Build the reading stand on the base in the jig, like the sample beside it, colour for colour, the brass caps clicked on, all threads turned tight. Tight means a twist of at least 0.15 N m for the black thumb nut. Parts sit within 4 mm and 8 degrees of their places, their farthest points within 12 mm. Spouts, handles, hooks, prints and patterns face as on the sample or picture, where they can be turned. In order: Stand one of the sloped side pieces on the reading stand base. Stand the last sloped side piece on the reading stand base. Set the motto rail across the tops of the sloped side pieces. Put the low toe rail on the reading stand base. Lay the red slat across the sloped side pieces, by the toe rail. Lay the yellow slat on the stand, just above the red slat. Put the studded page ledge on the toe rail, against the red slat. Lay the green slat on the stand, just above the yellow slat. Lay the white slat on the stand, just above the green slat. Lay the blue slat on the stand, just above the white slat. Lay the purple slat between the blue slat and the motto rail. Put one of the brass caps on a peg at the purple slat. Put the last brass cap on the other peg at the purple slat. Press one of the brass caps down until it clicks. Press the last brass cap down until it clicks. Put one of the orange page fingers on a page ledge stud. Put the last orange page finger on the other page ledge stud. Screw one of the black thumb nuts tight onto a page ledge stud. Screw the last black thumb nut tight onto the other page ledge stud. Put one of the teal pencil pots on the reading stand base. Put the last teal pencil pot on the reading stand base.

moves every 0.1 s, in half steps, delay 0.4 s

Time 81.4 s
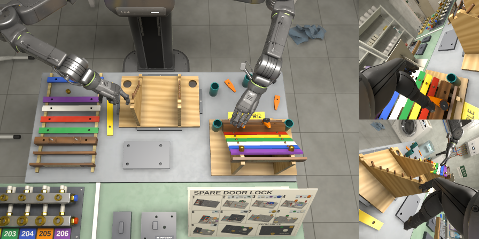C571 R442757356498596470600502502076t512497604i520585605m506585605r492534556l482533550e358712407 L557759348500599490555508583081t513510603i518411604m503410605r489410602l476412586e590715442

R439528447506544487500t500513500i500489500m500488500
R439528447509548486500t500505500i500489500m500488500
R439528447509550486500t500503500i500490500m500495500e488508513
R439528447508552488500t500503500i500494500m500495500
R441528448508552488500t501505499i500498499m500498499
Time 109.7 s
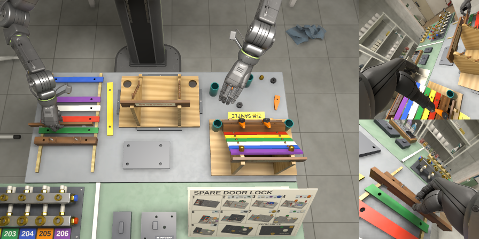C571 R387784343500600500501500400006t511529605i517547606m502547606r492533556l482533550e347735431 L544728357500600490556508583081t513510603i518411604m503410605r489410602l476412586e576683451

B498504500
B491514500
R503498503 B482526500
B477532500
B478531500
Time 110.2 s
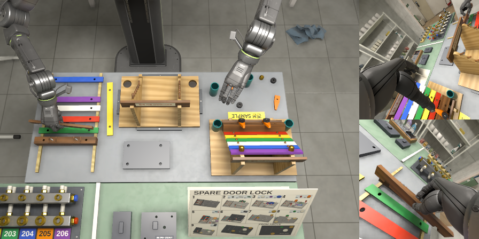C571 R387784343500600500501500400005t513530604i517548606m503547605r492533556l482533550e347735431 L544728357500600490556508583081t513510603i518411604m503410605r489410602l476412586e576683452

B485521500
hold
hold
hold
hold
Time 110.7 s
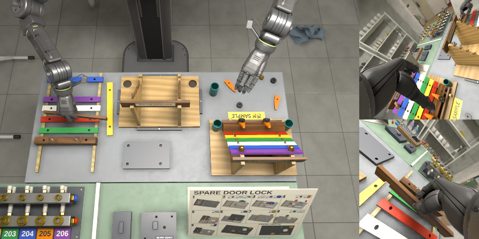C571 R402783354500600500501500400005t513530604i517549606m503547605r492533556l482533550e360735440 L559728368499599489556509583081t513510603i518411604m503410605r489410602l476412586e589684461

hold
hold
hold
hold
hold
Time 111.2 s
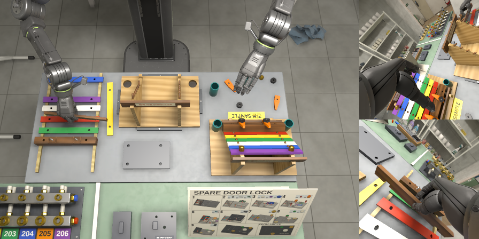C571 R401785353501600500501500400005t513530604i517549606m503547605r492533556l482533550e361735442 L557728366500600490556508583081t513510603i518411604m503410605r489410602l476412586e590683462

hold
hold
hold
hold
hold
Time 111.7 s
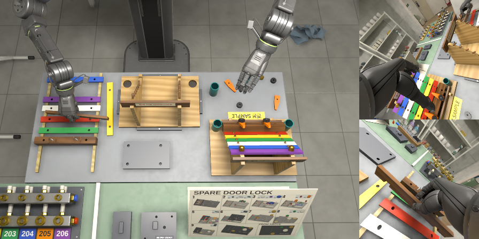C571 R401785353500600500501500400005t513530604i517549606m503547605r492533556l482533550e362735442 L558729367500600490556508583081t513510603i518411604m503410605r489410602l476412586e590683462

R495490509
R492478518
R493456536
R498434554
R516414570
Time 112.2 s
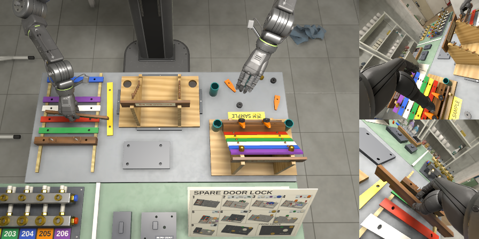C571 R401784353500600500501500400005t513530604i517549606m503547605r492533556l482533550e362735442 L558728367500600490556508583081t513510603i518411604m503410605r489410602l476412586e590683462

R537404581
R561404586e475468505
R578408585e484458484
R596418583e494446460
R609426579e500408429
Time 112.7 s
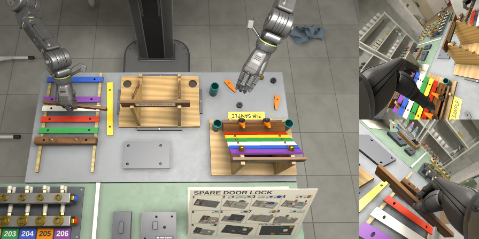C571 R403772363500600500501500400005t513530604i517549606m503547605r492533556l482533550e355731447 L558728367500600490556508583081t513510603i518411604m503410605r489410602l476412586e590683462

R619438575e513366399
R621450574e536334381
R623464570e569326375
R623476568e604332378 Le499498497
R625488563e634348387
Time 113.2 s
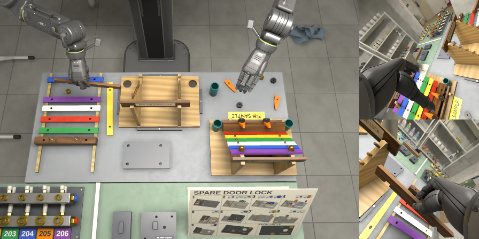C571 R419757377501600499501499400005t513530604i517549606m503547605r492533556l482533550e353723442 L558728367500600490556508583081t513510603i518411604m503410605r489410602l476412586e590683462

R626502559e659376401
R628518553e673410418
R629534551499500502500e686438435
R624554546e689460453
R616572543e692476471
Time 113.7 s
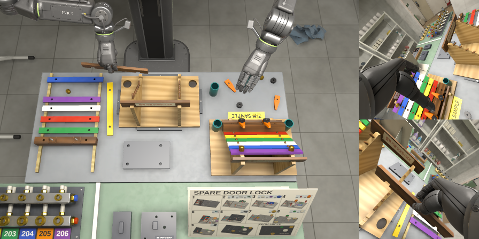C571 R445752390501600500502500400005t513530604i517549606m503547605r492533556l482533550e367693419 L558729367500600490556508583081t513510603i518411604m503410605r489410602l476412586e590683462

R600592536e672506485
R585608529
R562618522e590596495
R545618516e550626501
R526608510e517630505
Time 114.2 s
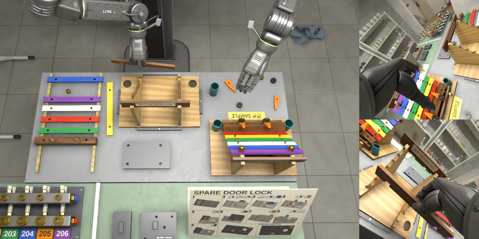C571 R470761399500600500501500400005t513530604i517549606m503547605r492533556l482533550e402680406 L558728367500600490556508583081t513510603i518411604m503410605r489410602l476412586e590683462

R512590508e499618510
R505566506
R499544504
hold
hold
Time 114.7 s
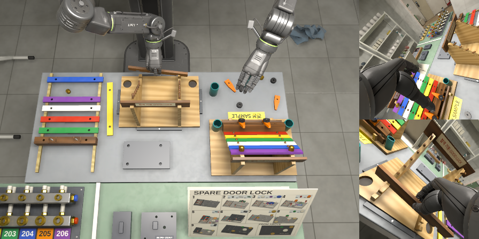C571 R481783402500600500501500400005t513531604i517549606m503547605r492533556l482533550e421696405 L558728367500600490556508583081t513510603i518411604m503410605r489410602l476412586e590683462

hold
hold
hold
hold
R499500504
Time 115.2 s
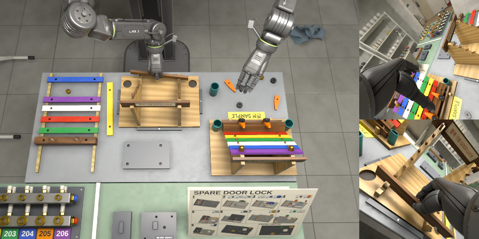C571 R481791402500600500501500400005t513531604i517549606m503547605r492533556l482533550e420707406 L558729367500600490556508583081t513510603i518411604m503410605r489410602l476412586e590683462

R499500504498498499500
R499502504494494498500
R498504506492492498500
R498506506490490497500
R498506508489490496500
R498506506489488496500
R498506506490490497500
R498504506492492498500
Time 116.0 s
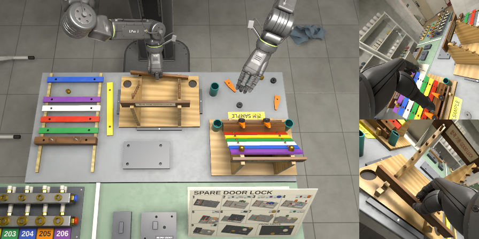C571 R481791403501600498504497400005t513531604i517549606m503547605r492533556l482533550e420707406 L558728367500600490556508583081t513510603i518411604m503410605r489410602l476412586e590683462

R499502504494494498500
hold
hold
hold
hold
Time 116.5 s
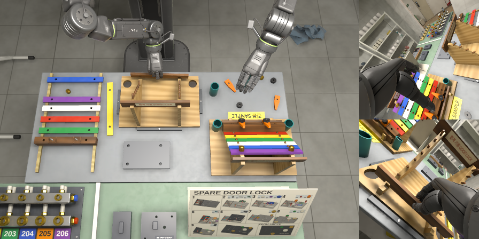C571 R481792403503600492510491401005t513531604i517549606m503547605r492533556l482533550e420708406 L558728367500600490556508583081t513510603i518411604m503410605r489410602l476412586e590683462

R497498503498500499500
R497500503496500501500
R498504506489498501500e531488501
R498508506482498498500e566468504
R500512506477498499500e597458512
R498516506477500499500e607456519
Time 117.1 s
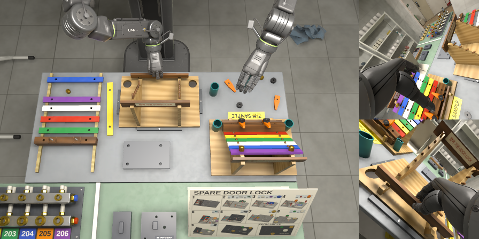C571 R481793403503599490512489401005t513531604i517549606m503547605r492533556l482533550e420709407 L558728367500600490556508583081t513510603i518411604m503410605r489410602l476412586e590683462

R499514504483500501500e590472522
R497512501e560482517
R497508503e525496508
R497506503504500499500e498502499
R497506501513500500500e471508491
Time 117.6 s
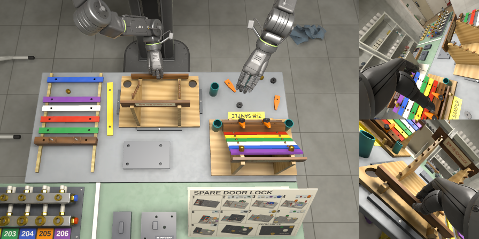C571 R482796404504597477513477404005t513530604i517549606m503547605r492533556l482533550e435703409 L558728367500600490556508583081t513510603i518411604m503410605r489410602l476412586e590683462

R498506499521500500500e454512487
R499508497523500501500
R497508495521500500500e455514490
R497508497e464516493
R498506499e472518495
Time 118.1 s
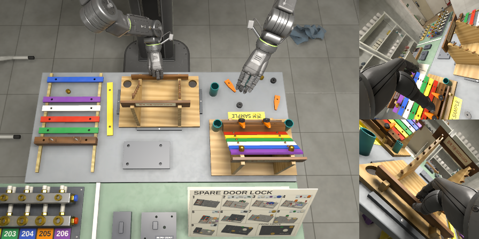C571 R481797404504598481513480403005t513531604i517549606m503548605r492533556l482533550e435703409 L558728367500600490556508583081t513510603i518411604m503410605r489410602l476412586e590683462

R497504501503500499500e482516498
hold
R497500501
hold
hold
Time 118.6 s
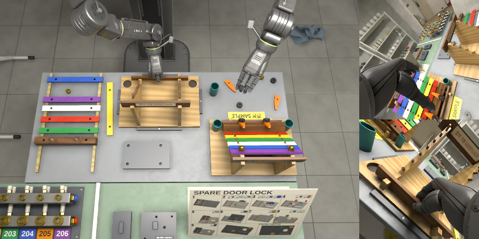C571 R481799403503599490513489401005t513531604i517549606m503548605r492533556l482533550e429705407 L558729367500600490556508583081t513510603i518411604m503410605r489410602l476412586e590683462

R497500501t499500500i500497499m500499500
R497502501t501500500i500499500m500499500e489514501
R497500501t500499500i500501500m500501500e483520501
R497498501i500502500m500502500e479518500
R497494501t500499500i499503500m500503500e479516500
R497488503t500498500i499503500m500503500e479512500
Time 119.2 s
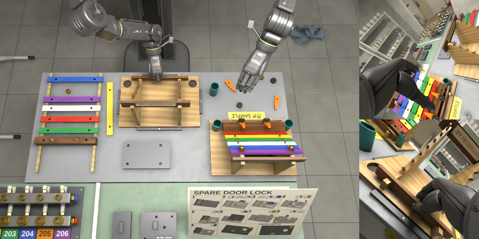C571 R481799403504599490513490401006t513530604i517549606m503548605r492533556l482533550e428706407 L558728367500600490556508583081t513510603i518411604m503410605r489410602l476412586e590683462

R498476506t500491500i500508500m500508500e473508498
R494460506t500488500i502511499m501512500e463506497
R480440502500500500500i503509499e448490492
R461424498m501505500e442456486
R431422487502502501500i502502500m501502500e427434485
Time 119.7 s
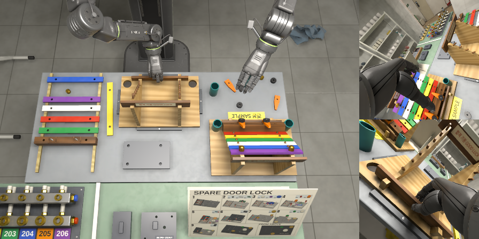C571 R481798404504599490513490401013t513527605i516553606m503552606r492533556l482533550e423709407 L558728367500600490556508583081t513510603i518411604m503410605r489410602l476412586e590683462

R403430476502504501500i501500500e409426490
R381448464i501500500e389428499
R368462458502504501500
R364476453504504501500
R363486450504506501500
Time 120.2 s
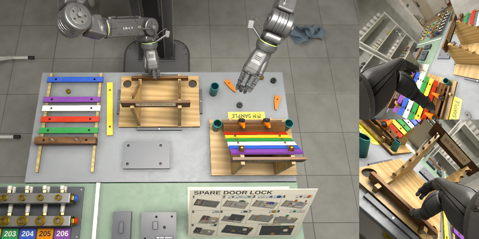C571 R476788403503599490512490401034t513516605i519563605m505562606r492533556l482533550e414705405 L558728367500600490556508583081t513510603i518411604m503410605r489410602l476412586e590683462

R363494448e352490552 Le499500496
R364500446502506501500e346512569
R363506444501506503500e348530584
R362510439501506503500e364540593
R362514438e384542595
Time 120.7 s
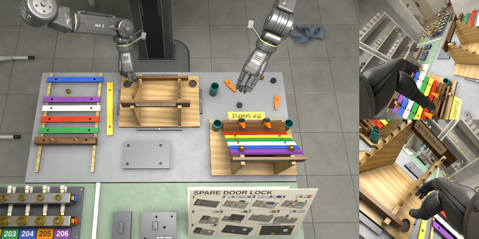C571 R450780394503600492509492401035t513516605i520563605m505563606r492533556l482533550e385692409 L558728367500600490556508583081t513510603i518411604m503410605r489410602l476412586e590683462

R364520434501504503500e408534586
R366524432501504503500e435520567
R369526429502506501500e455510551
R374530427502506501500e470510537
R379532424
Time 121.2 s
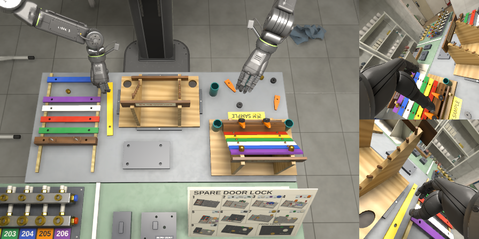C571 R427782383502600494506494400035t513516605i520563605m505563606r492533556l482533550e362697422 L558728367500600490556508583081t513510603i518411604m503410605r489410602l476412586e590683462

R389538425501504503500
R403540429
R424542440
R447540454
R469534471
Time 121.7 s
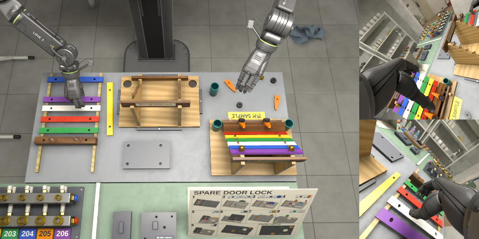C571 R402787369501600496503496400035t513516605i520563605m505563606r492533556l482533550e352700433 L558728367500600490556508583081t513510603i518411604m503410605r489410602l476412586e590683462

R486524485
hold
hold
hold
hold
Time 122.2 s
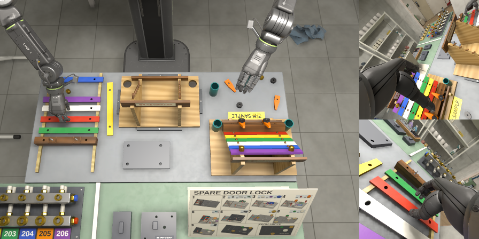C571 R387795357500600496503496400035t513516605i520563605m505563606r492533556l482533550e355704430 L558728367500600490556508583081t513510603i518411604m503410605r489410602l476412586e590683462

R499506502500502500500
R501512503
R501522503
R501530503
R499536502
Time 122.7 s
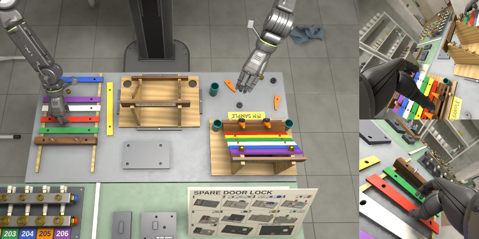C571 R387797356500600496502496400035t513516605i520563605m505563606r492533556l482533550e356705430 L558728367500600490556508583081t513510603i518411604m503410605r489410602l476412586e590684462

R499536502
R500530500
R502520501
R499512502
hold
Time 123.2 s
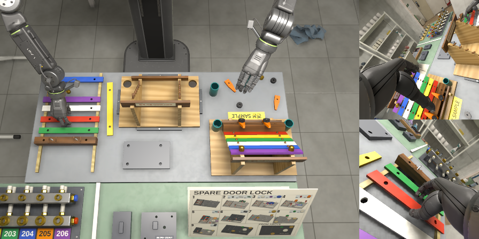C571 R387803356500600496501496400035t513516605i520563605m505563606r492533556l482533550e358709429 L558728367500600490556508583081t513510603i518411604m503410605r489410602l476412586e590683462

hold
hold
Rt500507500i498494500m498494500
Ri498491500m498492500
hold
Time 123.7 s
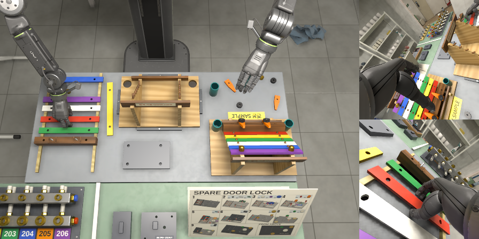C571 R387806356500600496502496400035t513516605i520563605m505563606r492533556l482533550e359712429 L558728367500600490556508583081t513510603i518411604m503410605r489410602l476412586e590684462

hold
Rt501504499i499495499m500497499
Rt501506499i499493499m501496499
Rt501508498i499492498m501495498
Rt501510498i499491498m501495498
Rt501513497i500491497
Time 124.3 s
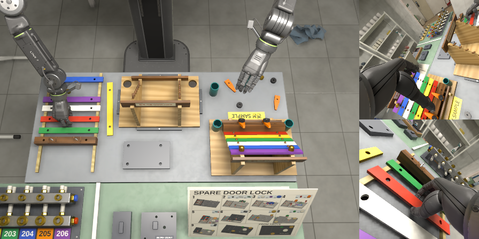C571 R387806356500600496502496400023t513521605i518556606m503556606r492533556l482533550e359712429 L558728367500600490556508583081t513510603i518411604m503410605r489410602l476412586e590684462

Rt501515496m500496498
hold
hold
R499492502
R499480502
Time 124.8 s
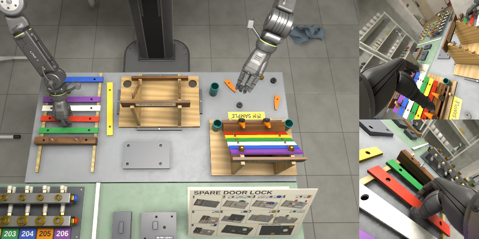C571 R387806356500600496502496400021t513520605i517553606m504554605r492533556l482533550e359712429 L558728367500600490556508583081t513510603i518411604m503410605r489410602l476412586e590683462

R501456504496500499500e487470502
R504434508492500499500
R512408516482500498500
R523392526469500499500
R538384539458500499500
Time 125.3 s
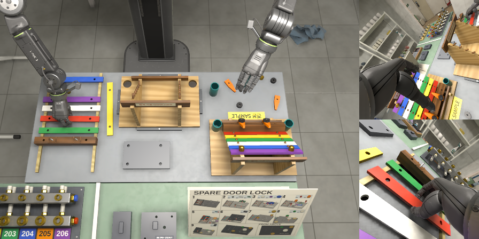C571 R387805356500600496502496400021t513521605i518554606m504554605r492533556l482533550e358710429 L558728367500600490556508583081t513510603i518411604m503410605r489410602l476412586e590684462

R552386548452500499500
R566394557450500499500e466504554
R579406563448500498500e483512534
R591420569448500498500e497522516
R600432569448500498500e511536497
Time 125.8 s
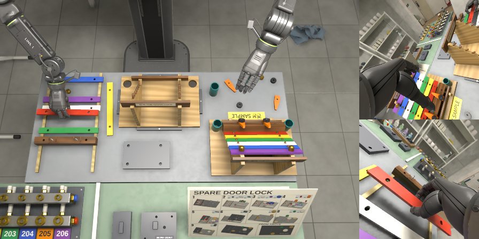C571 R390789359500599483501483401021t513521605i518554606m504554605r492533556l482533550e350705437 L558728367500600490556508583081t513510603i518411604m503410605r489410602l476412586e590684462

R609448572449500496500
R613460574449500496500e540580479
R620474572449498496500e552618495
R623484570451498497500e564658531
R626496567459500497500e579678556
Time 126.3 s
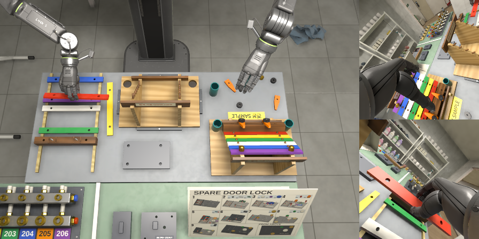C571 R407770371499586449502449414021t513521605i518554606m504554605r492533556l482533550e347710443 L558728367500600490556508583081t513510603i518411604m503410605r489410602l476412586e590683462

R624504565469502499500e593674569
R626512561e608656570
R627520555e620638572
R630530547496502499500e631622575
R630536541e640606580
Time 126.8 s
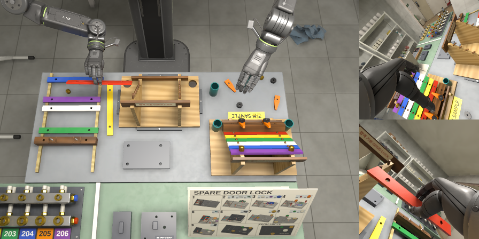C571 R428765382502567426502426433021t513521605i518554606m504554605r492533556l482533550e356730445 L558728367500600490556508583081t513510603i518411604m503410605r489410602l476412586e590683462

R630544535e645588584
R628550528e647570584
R620556519e640550569
R610558512e623530541
R590556501
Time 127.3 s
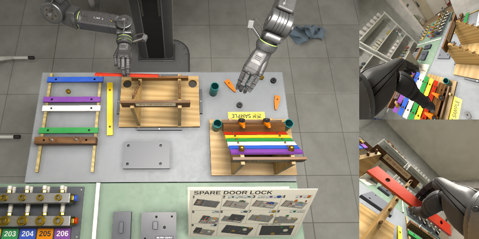C571 R456769392501561421501421439021t513521605i518554606m504554605r492533556l482533550e384761462 L558728367500600490556508583081t513510603i518411604m503410605r489410602l476412586e590683461

R565548493
R539536489
R518522489
R506512494
hold
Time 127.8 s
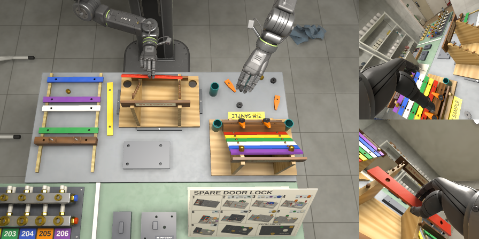C571 R478780394500561421500421439021t513521605i518554606m504554605r492533556l482533550e407768470 L558728367500600490556508583081t513510603i518411604m503410605r489410602l476412586e590683461

hold
hold
R498498499502498501500
R496498499503498499500
R497498497503496499500
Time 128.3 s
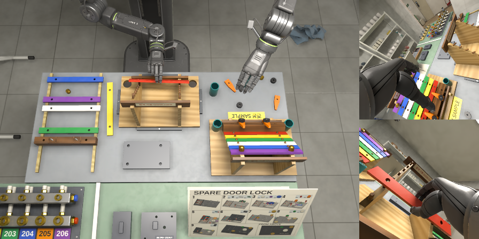C571 R482784392501561421501421439021t513521605i518554606m504554605r492533556l482533550e410767469 L558728367500600490556508583081t513510603i518411604m503410605r489410602l476412586e590683461

R497500497503496499500
R497502495503496499500
R496506492
R497508489
R498510487
